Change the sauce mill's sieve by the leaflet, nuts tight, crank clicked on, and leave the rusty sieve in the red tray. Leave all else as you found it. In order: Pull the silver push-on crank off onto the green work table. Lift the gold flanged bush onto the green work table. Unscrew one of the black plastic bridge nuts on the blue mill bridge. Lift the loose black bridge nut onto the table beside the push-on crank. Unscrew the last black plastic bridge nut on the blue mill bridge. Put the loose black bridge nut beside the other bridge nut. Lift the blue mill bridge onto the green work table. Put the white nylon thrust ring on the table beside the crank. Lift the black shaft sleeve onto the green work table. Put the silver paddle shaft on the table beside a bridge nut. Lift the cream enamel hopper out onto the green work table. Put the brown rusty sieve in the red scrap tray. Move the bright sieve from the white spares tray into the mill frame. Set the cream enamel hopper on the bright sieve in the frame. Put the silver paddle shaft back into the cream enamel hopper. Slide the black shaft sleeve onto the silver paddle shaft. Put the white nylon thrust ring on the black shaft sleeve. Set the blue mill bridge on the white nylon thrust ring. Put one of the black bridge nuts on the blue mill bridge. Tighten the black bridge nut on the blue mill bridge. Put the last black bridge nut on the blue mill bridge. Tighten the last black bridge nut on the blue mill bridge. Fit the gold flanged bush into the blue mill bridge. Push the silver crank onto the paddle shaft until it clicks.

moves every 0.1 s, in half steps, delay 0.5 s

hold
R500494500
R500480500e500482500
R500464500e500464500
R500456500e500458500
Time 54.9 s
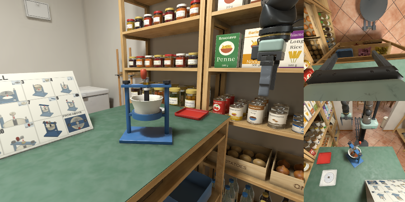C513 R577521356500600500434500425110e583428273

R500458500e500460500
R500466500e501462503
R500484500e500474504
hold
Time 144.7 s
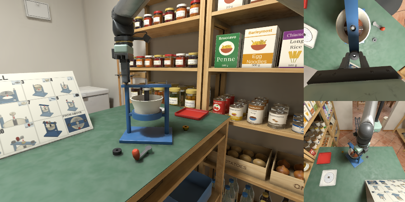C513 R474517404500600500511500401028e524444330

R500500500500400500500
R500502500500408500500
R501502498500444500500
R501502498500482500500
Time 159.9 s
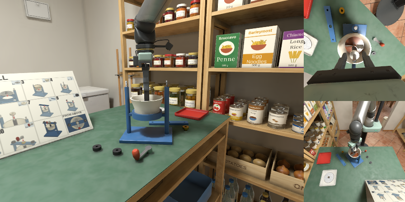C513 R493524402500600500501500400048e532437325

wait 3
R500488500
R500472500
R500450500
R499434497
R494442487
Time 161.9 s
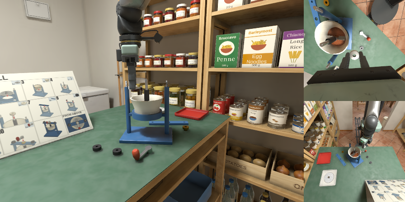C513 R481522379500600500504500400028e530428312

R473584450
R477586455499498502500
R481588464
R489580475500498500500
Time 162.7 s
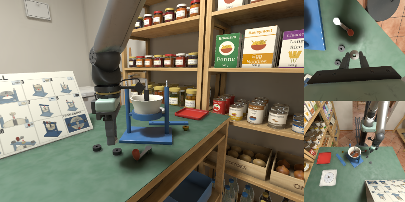C513 R468560352500600500507500400028e514436314

R500502500
hold
hold
R500500500502500501518
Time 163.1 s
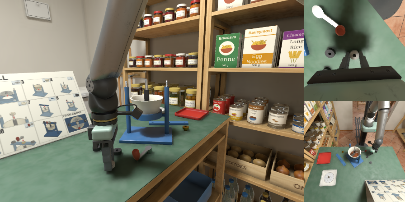C513 R467572350500600500508500400028e509442317

hold
R500500500500500500500
hold
hold
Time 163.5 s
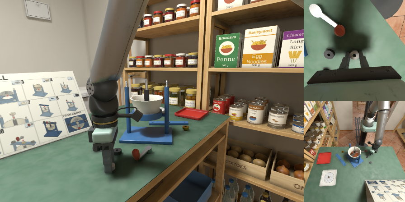C513 R467573350500600500508500400028e509442317

hold
R500488500
R502474501
R506452510
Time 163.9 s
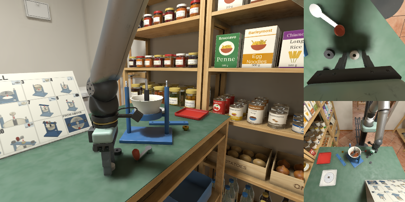C513 R467573350500600500508500400046e509442317

R512434523500498500492
R517420535
R521416544
R525416549498498499500
R528418553
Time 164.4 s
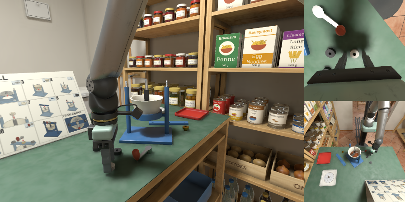C513 R467570350500600500508500400046e510440316

R527420554500498500500
R528422555500496500500
R529424558
R530426561500498500500
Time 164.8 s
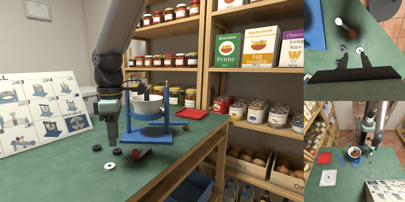C513 R471551359500600500509500400038e522431312

R532428562500498500500
R533430563500498500500
R533436567500498500500
R536442571501498498500
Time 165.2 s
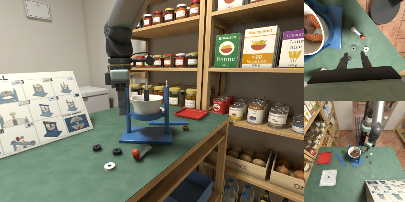C513 R477533371500600500512500401038e529428312

R536460571501498498500
R534478565
R524500546
R513514526
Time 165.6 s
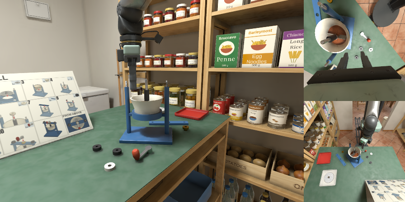C513 R484517385500600500513500401038e533429315

hold
R501504503
hold
hold
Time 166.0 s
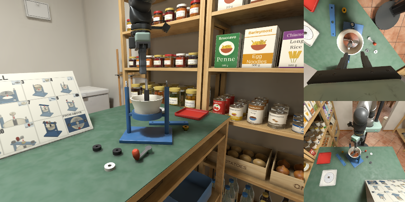C513 R492509400500600500514500401038e534433322

hold
hold
hold
hold
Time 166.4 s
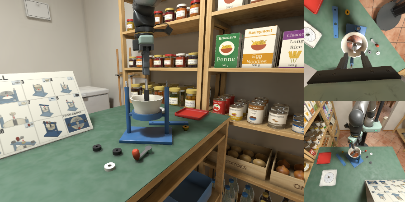C513 R493511402500600500514500401038e534434323

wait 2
R500512500
R501526498
R503544499
R502558501
R500564500
R498562499
R500544500500498500500
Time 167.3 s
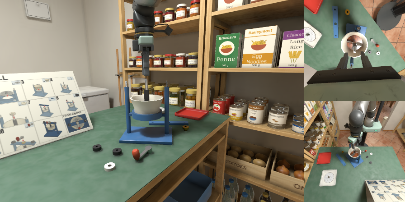C513 R493513402500600500514500401038e534434324

R500526500
hold
R500504500
R500500500500500500462
